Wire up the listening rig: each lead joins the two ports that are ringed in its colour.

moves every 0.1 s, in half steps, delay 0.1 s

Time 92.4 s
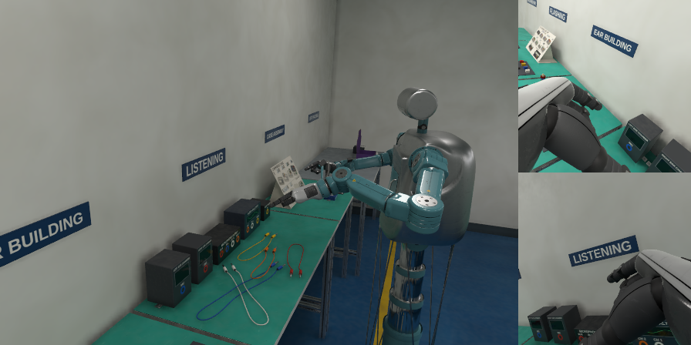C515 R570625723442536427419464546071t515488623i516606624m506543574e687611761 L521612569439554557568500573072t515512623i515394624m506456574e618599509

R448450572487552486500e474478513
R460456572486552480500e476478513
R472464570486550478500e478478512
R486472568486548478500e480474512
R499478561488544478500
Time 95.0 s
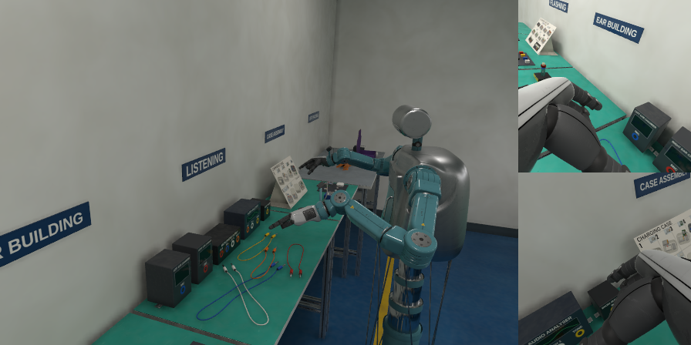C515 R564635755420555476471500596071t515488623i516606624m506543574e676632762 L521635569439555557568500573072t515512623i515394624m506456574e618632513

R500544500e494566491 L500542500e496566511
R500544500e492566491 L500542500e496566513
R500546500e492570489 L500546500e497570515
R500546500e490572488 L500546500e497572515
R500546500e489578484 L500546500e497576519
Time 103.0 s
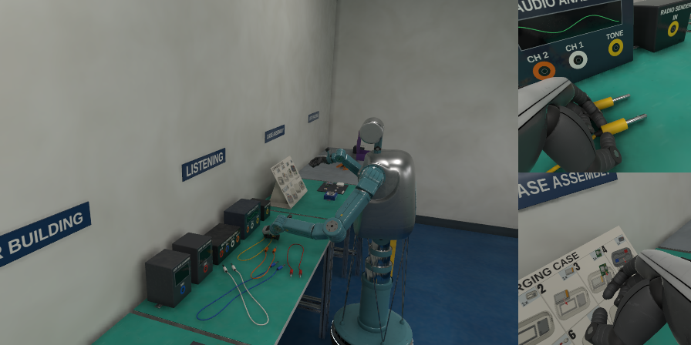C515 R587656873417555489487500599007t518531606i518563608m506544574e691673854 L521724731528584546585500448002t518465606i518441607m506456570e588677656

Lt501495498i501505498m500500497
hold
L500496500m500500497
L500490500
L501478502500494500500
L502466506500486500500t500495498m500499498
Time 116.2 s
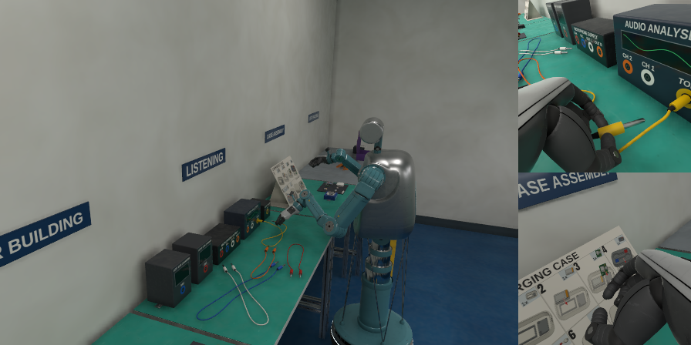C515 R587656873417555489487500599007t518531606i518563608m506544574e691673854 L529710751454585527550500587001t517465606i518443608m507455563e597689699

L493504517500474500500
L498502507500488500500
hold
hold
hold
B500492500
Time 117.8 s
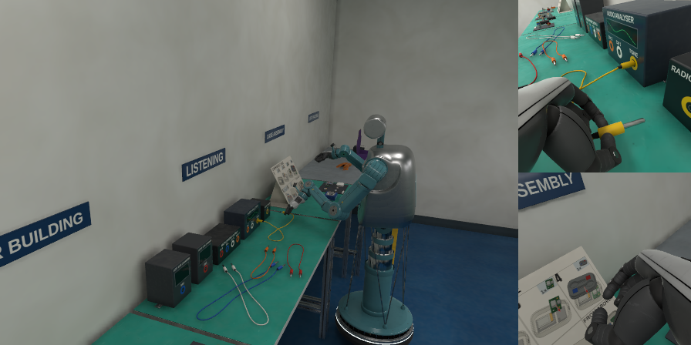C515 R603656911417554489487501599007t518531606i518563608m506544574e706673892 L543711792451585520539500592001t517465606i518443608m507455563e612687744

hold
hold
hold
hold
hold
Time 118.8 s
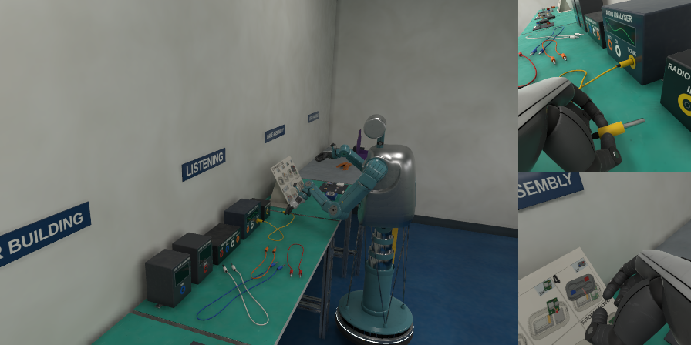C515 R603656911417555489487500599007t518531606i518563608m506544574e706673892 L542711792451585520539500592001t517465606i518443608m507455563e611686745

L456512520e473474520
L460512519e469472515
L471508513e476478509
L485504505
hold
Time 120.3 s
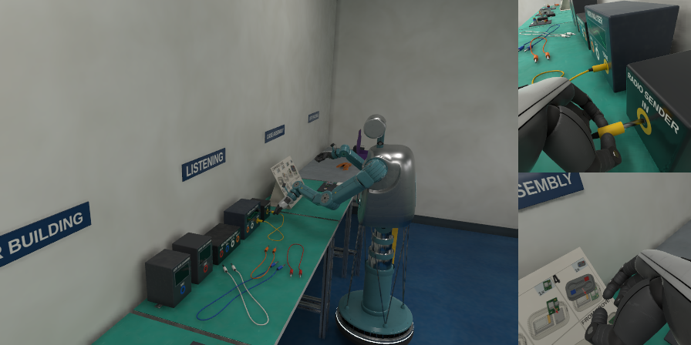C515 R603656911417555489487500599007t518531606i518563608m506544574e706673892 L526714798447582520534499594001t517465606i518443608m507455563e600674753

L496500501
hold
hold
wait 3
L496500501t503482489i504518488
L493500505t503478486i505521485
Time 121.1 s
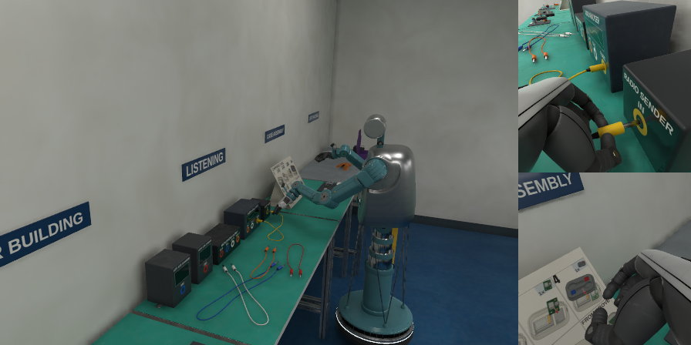C515 R603656911417555489487500599007t518531606i518563608m506544574e706673892 L525714798447582520534499594001t517465606i518443608m507455563e599673753

L489500506e488484507
L486500507e486480507
L481498507e488476513
L478498510e490474519
L476500511e491472522
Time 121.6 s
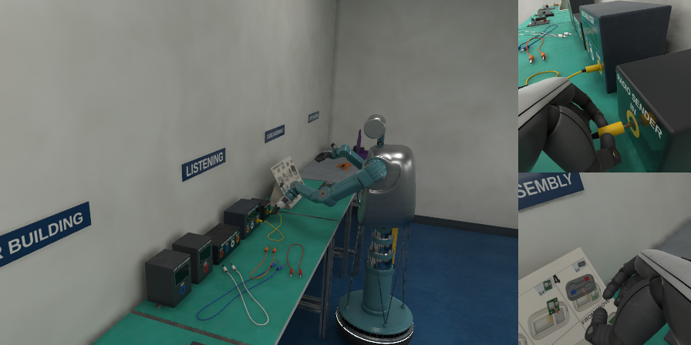C515 R603656911417554489487500599007t518531606i518563608m506544574e706672892 L522714800447582519534500594001t517465606i518443608m507455563e597668756

L472500512e490470525
L472500512e493466528
L476498511e495468527
L477498508e497476520
L479500507e497484514
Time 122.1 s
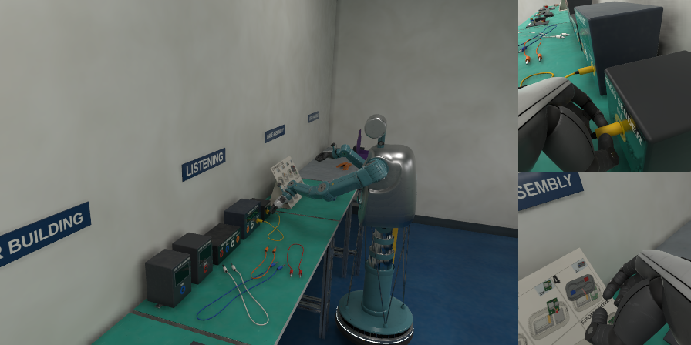C515 R603656910417554489487500599007t518531606i518563608m506544574e706673892 L519714801447583519533500594001t514465605i518442608m507455563e596663760

hold
hold
hold
L494498502t506482490i504519487
L507498495t506484492i504517489e491512474
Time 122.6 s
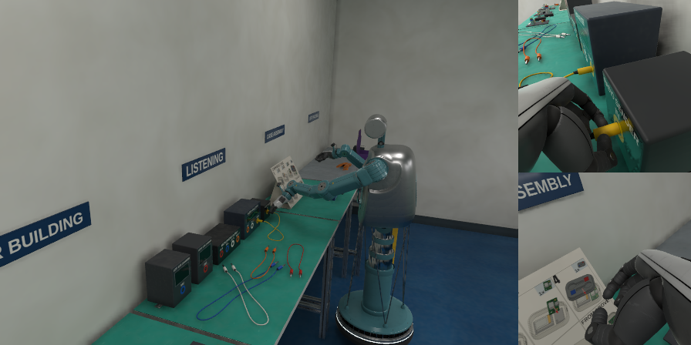C515 R603656910417554489487500599007t518531606i518563608m506544574e706673892 L518714801447582519533499594001t513464605i518442608m507455563e595663760

L509500497t505485493i503516491e492508477
Lt504486493i503514491
L504500499t504487493i503514492
Lt503487494i502513492
Lt503488494
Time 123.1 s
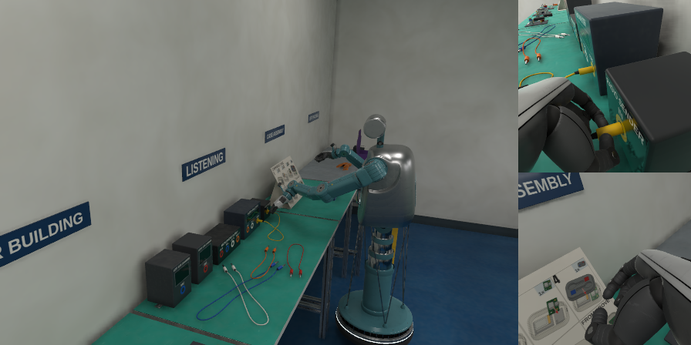C515 R603656911417555489487500599007t518531606i518563608m506544574e706673892 L519714801447582520534499594001t516465606i518443609m507455563e594665756

Lt501494497i501507496
L501498502t499500500i498501499
L502492499t499501500i498499500
L508484497t499501500i499499500e490500484
L517468489t500502500i499498499
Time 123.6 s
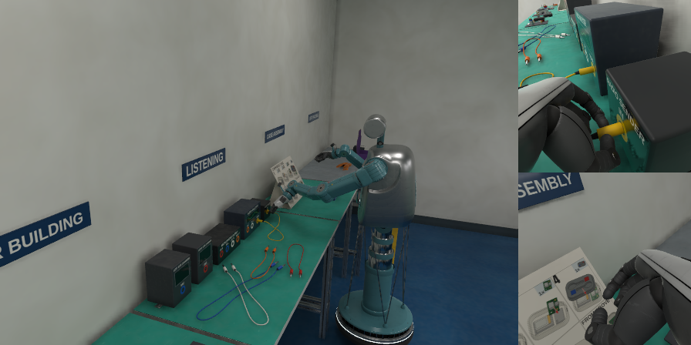C515 R603656911417555489487500599007t518531606i518563608m506544574e706673892 L520713801447582520534499594003t516466607i519441609m507455563e593665755

L530450483502504499500t500503500i499496499m500500501
L534446464511512494500t501502500i499496499m500501505
L526454444522522490500m500502507
L518464426531530487500t502500500m500501507
L510470416538540482500t501500500m500500506e499514332
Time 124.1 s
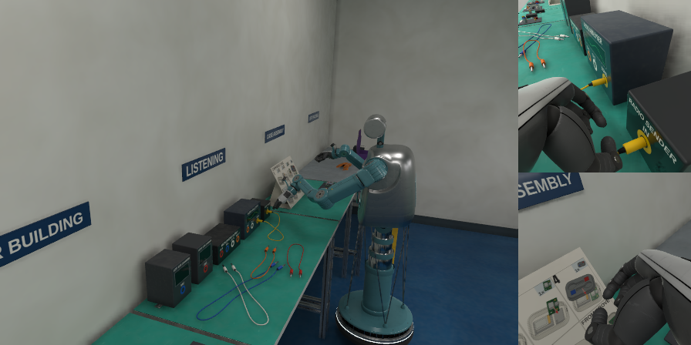C515 R603656911417554489487500599007t518531606i518563608m506544574e706673892 L527701792453582534544488589007t516469606i518437608m507457569e590671730

L507474406542546481500e513500323
L506478400539552484500m499499503e529486322
L506484394532556488500e543468329
L507490385521562494500m500500501
L509496378515566501500
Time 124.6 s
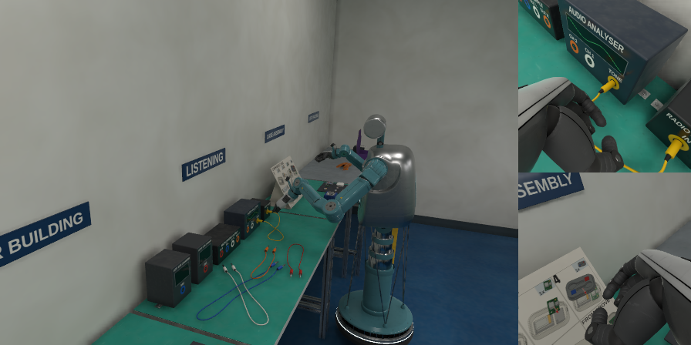C515 R603656911417554489487500599007t518531606i518563608m506544574e706673892 L531696769489569571573457554008t517469606i518437608m506456574e598666686

L511500377513566508500
L507504385512562515500
L506512400511554526500
L507520414510546535500
L508524423510542541500e545516477
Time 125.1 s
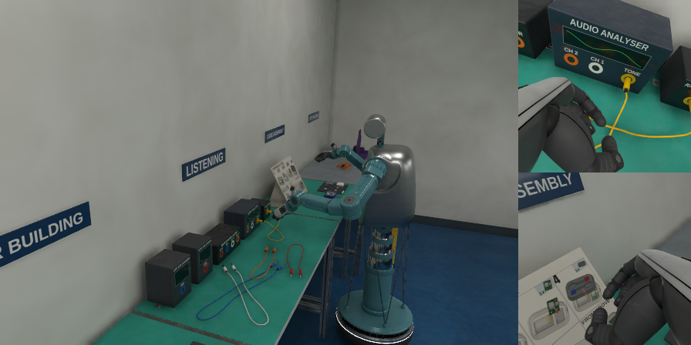C515 R603656911417554489487500599007t518531606i518563608m506544574e706673892 L535697742519563575593463508008t517469606i518436608m506457574e608652666

L507526425511542543500e547556500
L508526433510538539500e538564512
L509520448507530531500
L506512470505518519500
hold
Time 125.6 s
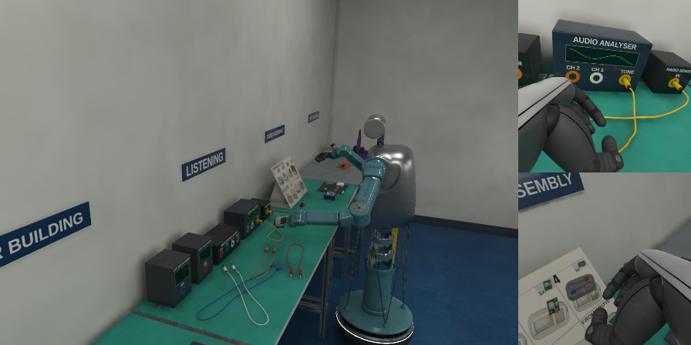C515 R603656911417555489487500599007t518531606i518563608m506544574e706673892 L537703723522564573596498472008t517469606i518436608m506457574e618663665

L502502499501504502500
L500500500
hold
hold
B500502500
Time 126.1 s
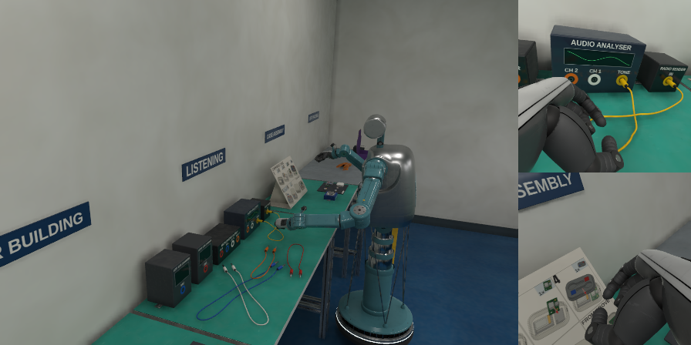C515 R603656911417555489487500599007t518531606i518563608m506544574e706673892 L537703723523564573595500470008t517469606i518436608m506457574e618663666

B500509500
B500521500
B500535500
B500546500
B500554500
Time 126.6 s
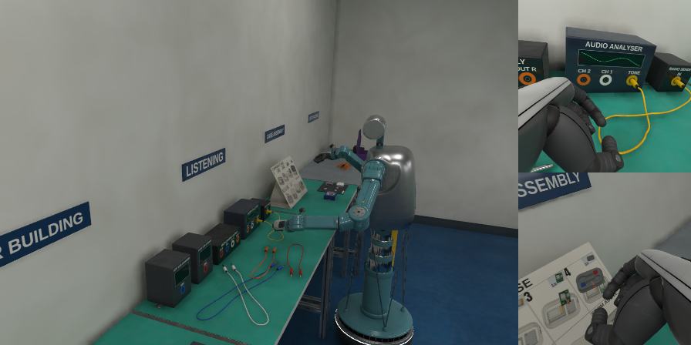C515 R597656898417554489487500599007t518531606i518563608m506544574e701673879 L532703710523564573595500470008t517469606i518436608m506457574e613663653

B500560499
B500562499
B500561500
B500557500
B500550500
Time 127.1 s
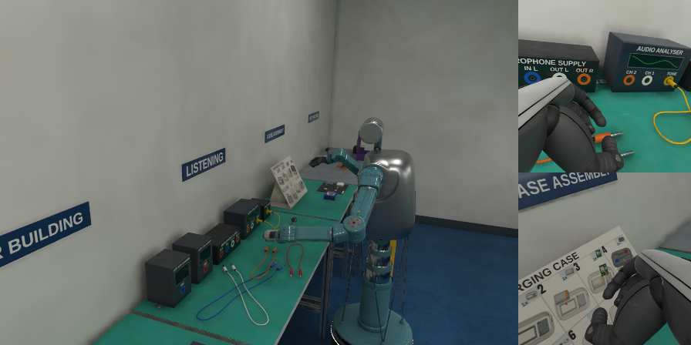C515 R585656867417555489487500599007t518531606i518563608m506544574e688673848 L519703679523564573595500470008t517469606i518436608m506457574e600663623

B500540500
B500529500
B500516499
hold
hold
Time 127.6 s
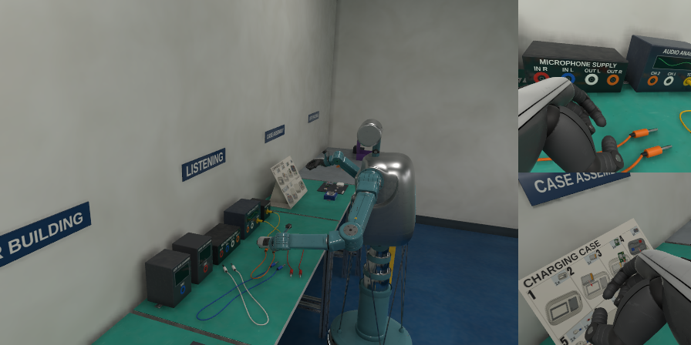C515 R580656854417555489487500599007t518531606i518563608m506544574e683673836 L513703667523564573595500470008t517469606i518436608m506457574e595663610

hold
hold
hold
hold
hold
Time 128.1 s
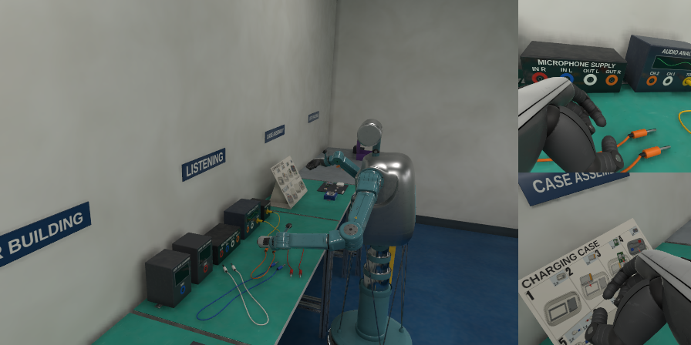C515 R580656855417555489487500599007t518531606i518563608m506544574e683673836 L514703667523564573595500470008t517469606i518436608m506457574e595663610

L505510515494500502500
L512524532487498505500
L516534545481498505500
L519538553477498506500
L520540555477498506500
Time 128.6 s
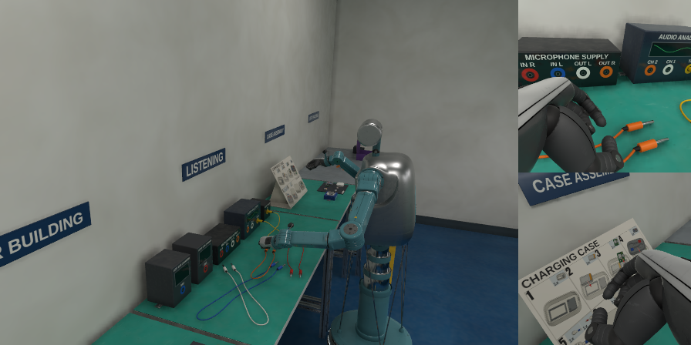C515 R580656855417555489487500599007t518531606i518563608m506544574e683673836 L517710675520574565596499471008t517469606i518436608m506457574e595662609

L520540555477498508500
L518538551479498508500
L516536545483498506500
L512534532
L507530519
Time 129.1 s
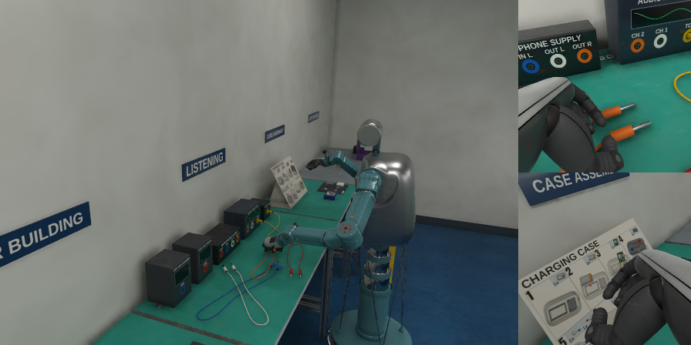C515 R580656855417555489487500599007t518531606i518563608m506544574e683673836 L521720687515584553596500472008t517469606i518436608m506457574e593664612

L502522506
L501516502t500497500i500503500
L500510500t501495500i501505500
Li501505500
Lt500497500i501505500
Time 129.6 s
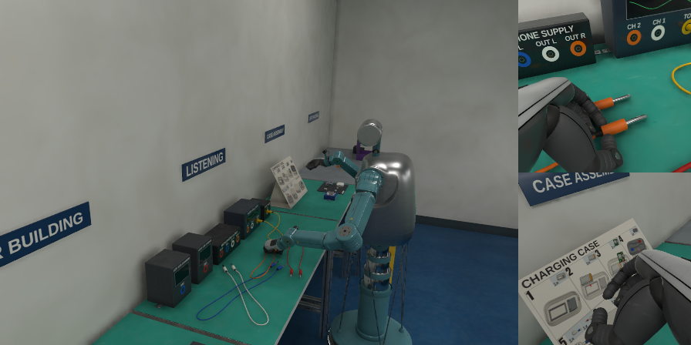C515 R580656855417555489487500599007t518531606i518563608m506544574e683673836 L521723688515584553596500472003t518466607i518440608m506457574e593667613

Lt500500498i500503498
Lt500494496i501508495m500500497
Lt501489494i502512493
Lt501490495i502510495m500500497
L500500500t501492497i502508497m500500497
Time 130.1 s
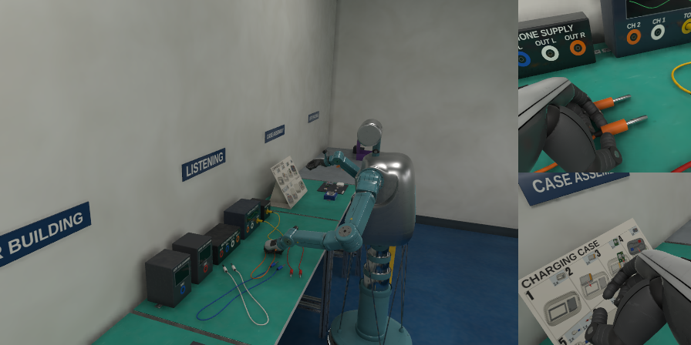C515 R580656855417555489487500599007t518531606i518563608m506544574e683673836 L521724688515584553596500472001t518465605i518442607m507457571e593667614

Lt500496498i501505498m500500497
L500496500t501494497i501506497m500500497
L500490500t500496498i500505498m500500497
L499478503500496500500m500500497
L499466509498488501500m500500497
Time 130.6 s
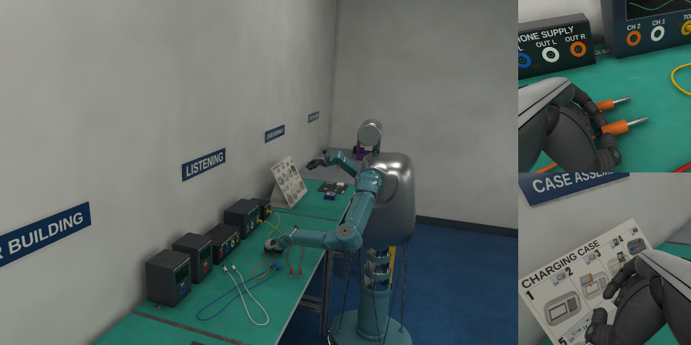C515 R580656855417555489487500599007t518531606i518563608m506544574e683673836 L521722688515584553596500473002t518466606i519442608m507457567e593666613

L498462524498474501500m500500497
L497466537498458501500
L496472546500444500500t501495498i501505497m500499498
L492476548500438500500t501494497i501507496
L490482548498436501500t501492497i502508496
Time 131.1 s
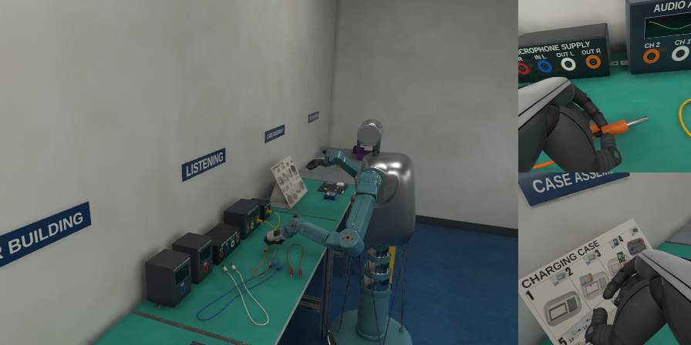C515 R580656855417555489487500599007t518531606i518563608m506544574e683673836 L520714696497584554600499506002t518466606i518442608m507456563e597674618

L491486550498434501500t501491496i502509496m500499500
L492490554498434501500t501490495i502509495
L493494558497436499500t501489494i501510494
L493496558497436499500e486528637
L493498558497436499500t502488494i502511494e471508625
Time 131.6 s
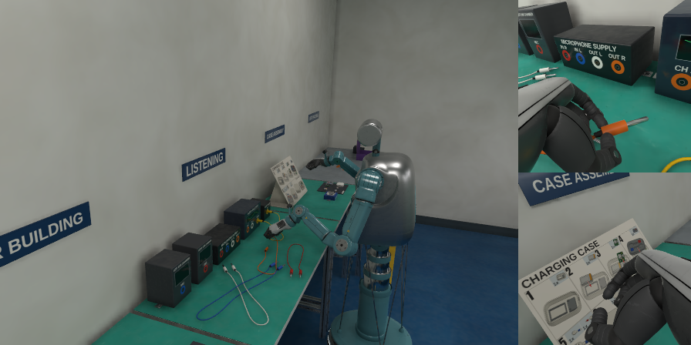C515 R580656855417555489487500599007t518531606i518563608m506544574e683673836 L516711710467585541577499564002t517465606i518443607m507455563e599694656

L491498557497438499500e461490614
L488500555497442499500e463480615
L480504550497452499500e470474605
L466510542497470499500
L458514530500486500500t501489495i502510495
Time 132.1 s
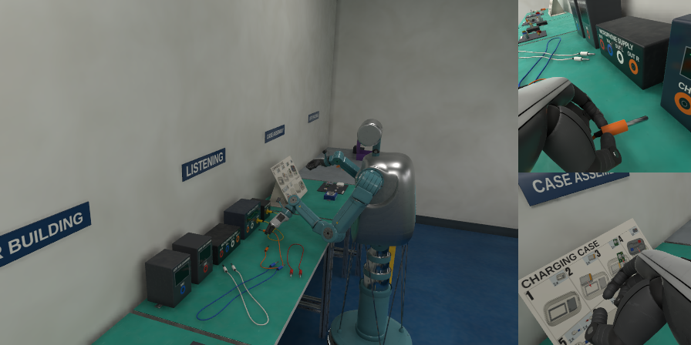C515 R580656855417555489487500599007t518531606i518563608m506544574e683673836 L511712723453586520540500592002t518465606i518443607m507455563e590689683

L462514518t501491496i502509496
L474510511t501490495i502510495
hold
Lt501494497i501506497
L500500500i501505497
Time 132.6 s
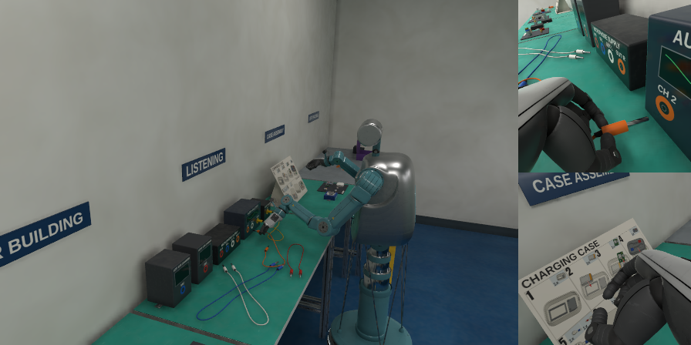C515 R580656855417555489487500599007t518531606i518563608m506544574e683673836 L505714726453586520538500592002t517465606i519443608m507455563e587686687

hold
L498500501
L492500503501496502500
L487500505501490504500
L480500509501488504500
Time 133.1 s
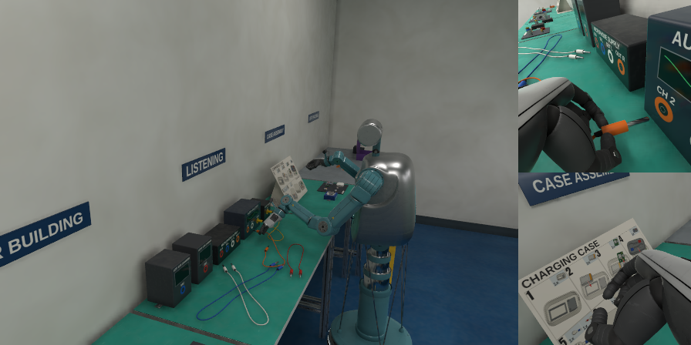C515 R580656855417555489487500599007t518531606i518563608m506544574e683673836 L504714726451585519536500593002t518466606i519442608m507455563e586685689

L478500510501490504500e478480515
L478500510e475480507
L481500507e479484501
L485500505e486486503
L489500504
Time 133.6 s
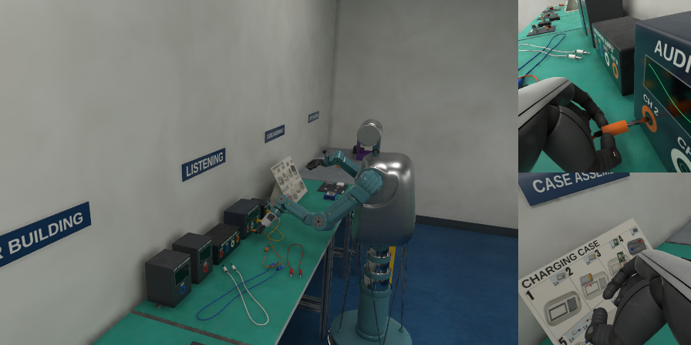C515 R580656855417555489487500599007t518531606i518563608m506544574e683673836 L498714728449584517531500595002t518466606i519442608m507455563e581681692

hold
hold
hold
L499500503t501493497i500507497
L497500503t502490496i501510495
L495500504t502490495
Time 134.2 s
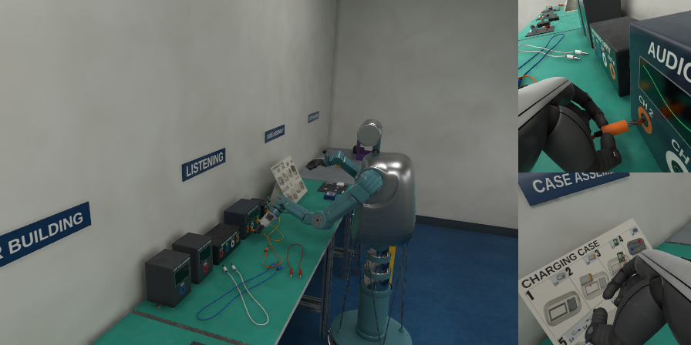C515 R580656855417555489487500599007t518531606i518563608m506544574e683673836 L497714729449584517532500595002t518466606i518442608m507455563e580680692

L494500502t502489495
L491500503
L488500507e487486505
L482500509t502488494i502511494e481480505
L477500508t502486493i503513493e479478508
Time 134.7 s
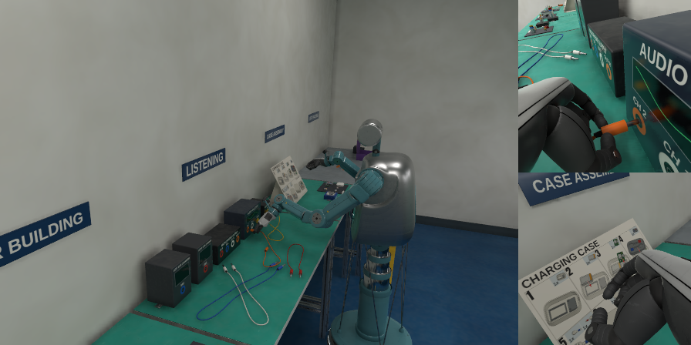C515 R580656855417555489487500599007t518531606i518563608m506544574e683673836 L495714730449584517531500595002t517465606i518443608m507455563e578677693

L476500511t502484491i503515491e481476511
L474498511t504482490i504517489e481472513
L472498512t504480489i504518488e480470516
L474498511t505478487i505520486e482472515
Lt505479487e487480511
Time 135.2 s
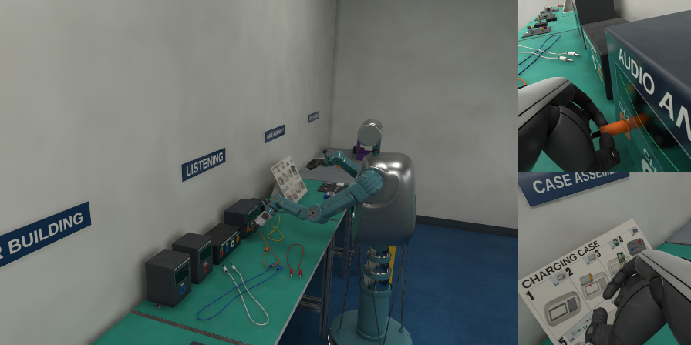C515 R580656855417554489487500599007t518531606i518563608m506544574e683673836 L492714731449584517531500595001t516465605i518442607m507455563e574672696

hold
Lt505479488
hold
hold
L494500502t505482491i504518489
L506500498t505484492i503516490
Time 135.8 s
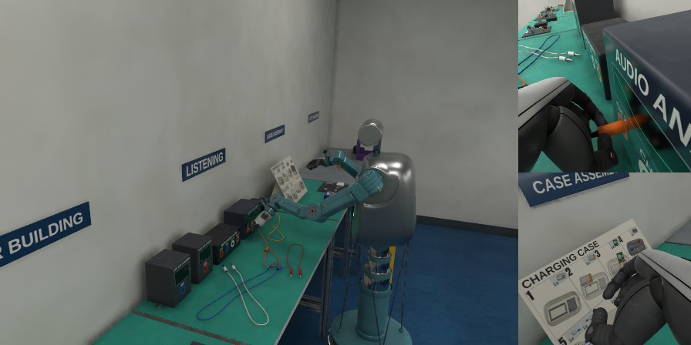C515 R580656855417554489487500599007t518531606i518563608m506544574e683673836 L491714732449584517531500595001t514464605i518442608m507455563e573671696

L508500497t505486493i503515491
Lt504487493i503514492
Lt502489494i501512493
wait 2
Lt501494497i501506497
L504496499t501500500i500501500
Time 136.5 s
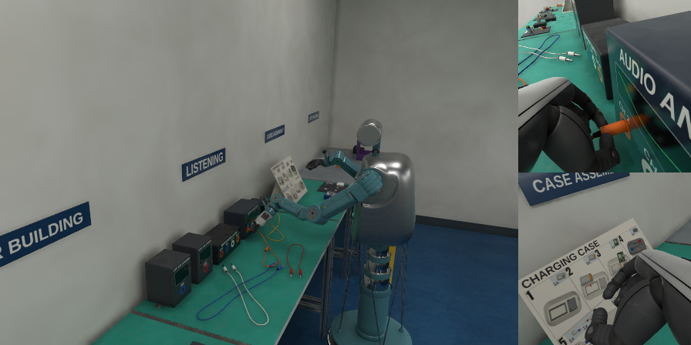C515 R580656855417555489487500599007t518531606i518563608m506544574e683673836 L492714731449584517532500595001t516465606i518442608m507455563e574673694

L506488498t500501500i500499500
L511478496t500501500i500499500
L525456487503502501500t500502499i500498499
L537442474504508501500t500503500i499496500m500500501
L536446453512522498500m500501505
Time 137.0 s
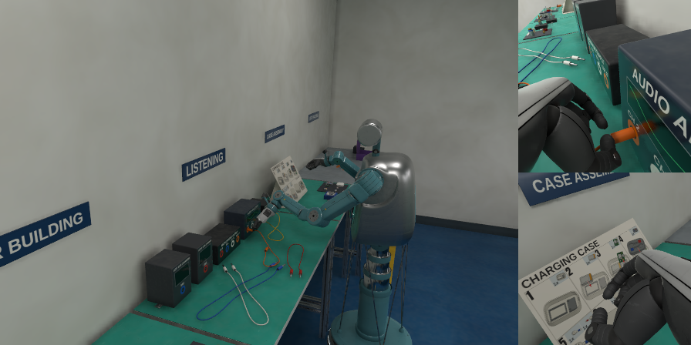C515 R580656855417555489487500599007t518531606i518563608m506544574e683673836 L497705729449584520534498594006t516468606i518439608m507455563e576678688

L529454434521538494500t501501501i500498500m500502507e513540378
L521462422528552494500m500502508e517530353
L515466418528560494500m500500506
L510478417523564498500
L507488419520566501500m500499502
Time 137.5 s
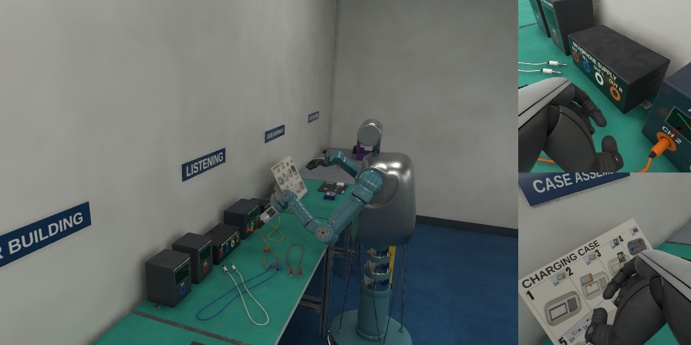C515 R580656855417554489487500599007t518531606i518563608m506544574e683673836 L503696713467578553567480572007t517469607i518437608m507457572e580684660

L503496420517568505500
L501500421513568506500
L502516423512566510500
L502532425514564514500
L504546430514558521500e522464439
